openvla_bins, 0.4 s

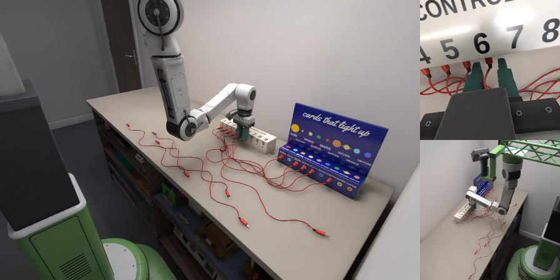R 160 -12 1072, 0 87 50, 66 38 -65, 25. Base. Camera 576, 0 -87 -50

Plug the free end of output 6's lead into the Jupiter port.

115 120 110 128 128 128 68 128 128 128
